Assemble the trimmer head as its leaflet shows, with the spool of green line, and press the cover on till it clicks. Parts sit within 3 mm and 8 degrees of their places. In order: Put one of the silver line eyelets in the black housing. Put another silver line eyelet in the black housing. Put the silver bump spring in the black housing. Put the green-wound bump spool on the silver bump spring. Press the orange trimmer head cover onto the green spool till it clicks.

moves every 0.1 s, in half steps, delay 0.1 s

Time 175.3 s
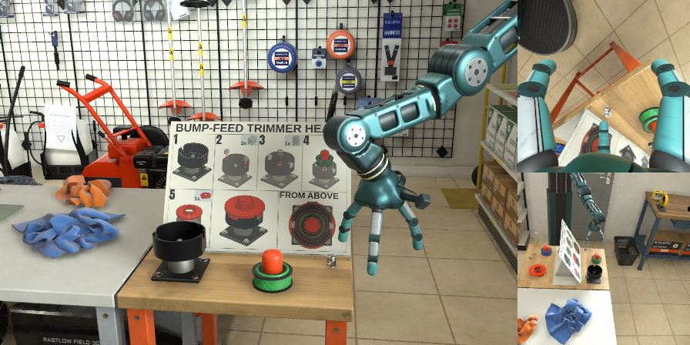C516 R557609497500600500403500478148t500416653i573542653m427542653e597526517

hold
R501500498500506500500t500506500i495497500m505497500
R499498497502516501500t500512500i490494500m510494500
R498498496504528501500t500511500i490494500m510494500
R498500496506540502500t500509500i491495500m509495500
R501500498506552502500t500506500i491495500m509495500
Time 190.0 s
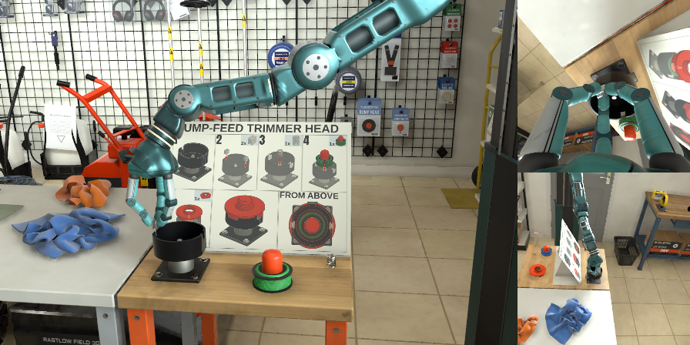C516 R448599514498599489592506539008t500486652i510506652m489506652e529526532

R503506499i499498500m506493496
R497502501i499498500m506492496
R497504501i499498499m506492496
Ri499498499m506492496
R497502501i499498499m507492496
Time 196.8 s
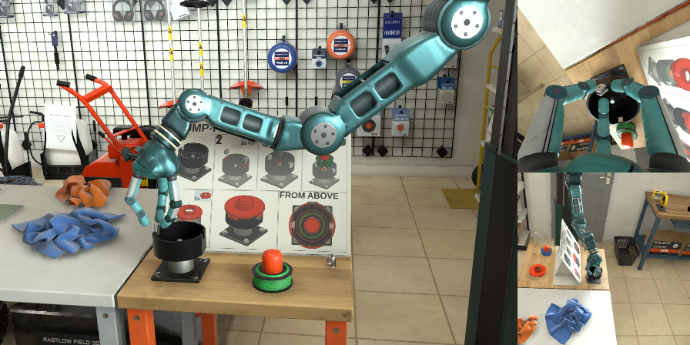C516 R448600515492599491590511543027t500478652i519511653m481511652e533559533

R500504500
hold
Rt500505500i495497500m504498500
hold
Rt500505500m504498500
Rt500505500i499499499m504498500
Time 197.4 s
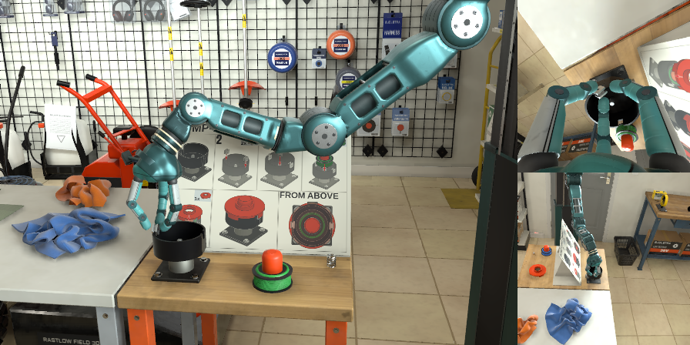C516 R448601515491599491590512543020t500482652i516509653m484509652e533559533

Rt500505500m504498500
Rt500501500i498499499m501500500
Rt500502498i493496497m504498497
hold
hold
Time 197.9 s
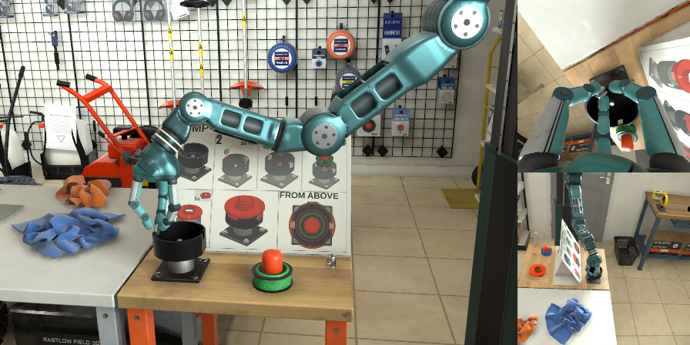C516 R448601515491599491590512543014t500486652i515509653m487507652e533559533

R501500498498500499500t500502499
Rt500503499i494496497m504498498
Ri493496497m505497498
hold
R501498496503500499500
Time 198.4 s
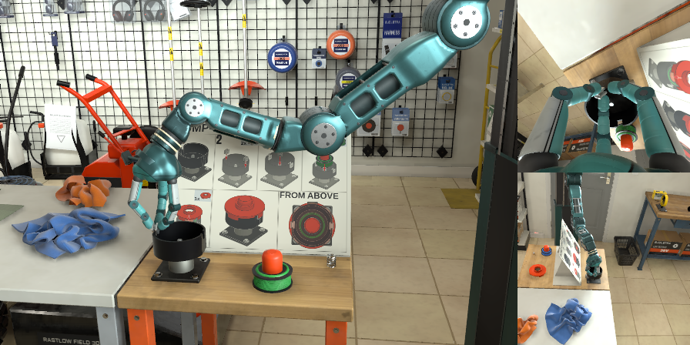C516 R448601515492599490590511543013t500486652i514508652m488507651e533559533

R502496494507500500500m504497498
R502496494513500502500
R503494492522498500500m504497498
R501494491529498500500
R502494489534498499500
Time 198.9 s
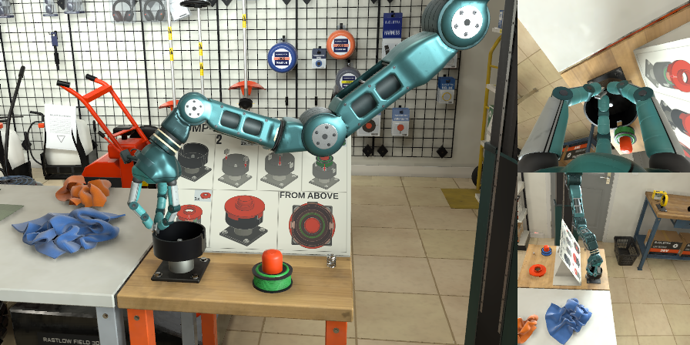C516 R448600515492600502589507545010t500486652i510506651m488507651e533557528

R501496491537498499500t500502499i499500500m502498499
R500498493540500498500i501501501m501498500
R499498494533500498500m502498500
Rm502498499
Rt500502500m503497498
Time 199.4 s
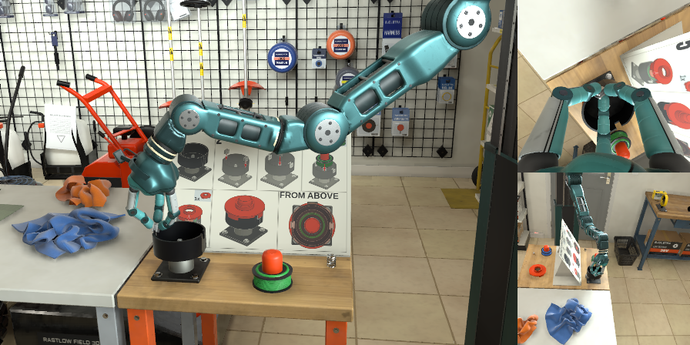C516 R448599514492594532589492545009t500486651i509505650m487508652e531553520

hold
hold
hold
R499502497510500500500
R499502494521500498500
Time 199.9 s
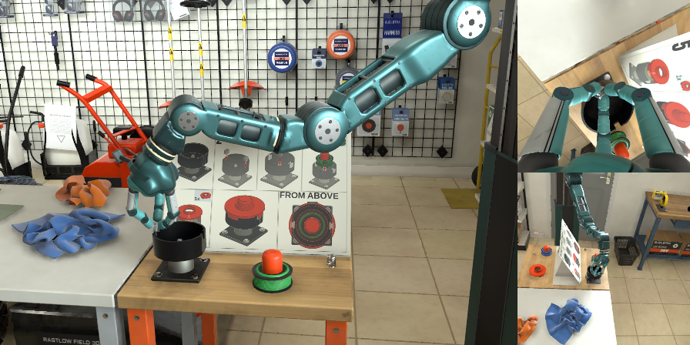C516 R448599514492594532589492545009t500486652i509505650m488507652e531553519

R500502493526500498500
R500504493524500500500
R500506493522500500500
R499504494519500501500
R501504496516500501500
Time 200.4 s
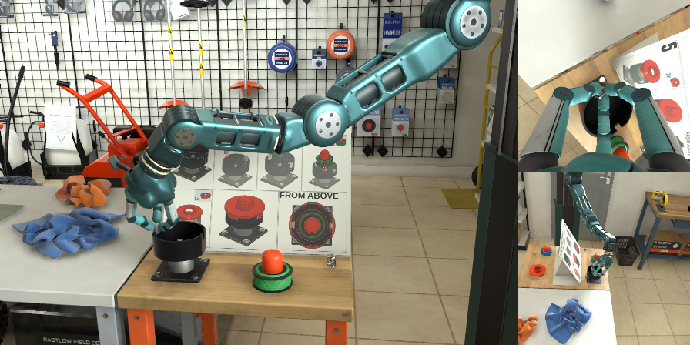C516 R448600513493586551589482542009t500486652i509505650m488507652e529547512

R499504497512502501500
R499504497507502500500
R500504500504500501500
R500502500
hold
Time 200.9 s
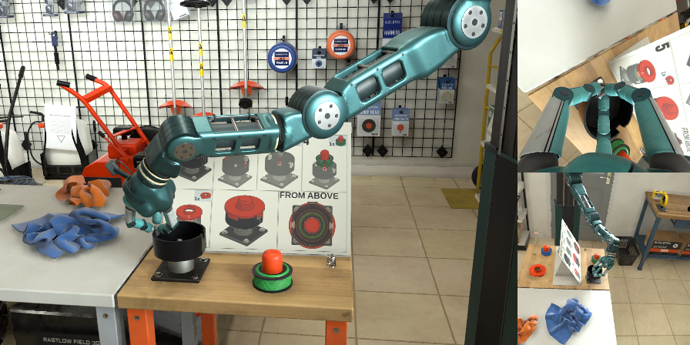C516 R448601512493581558589479540009t500486652i509505650m488507651e529544510

hold
hold
Rt500501499m501499500
Rt500500499m501500500
Rt500499500i501501500m499500500
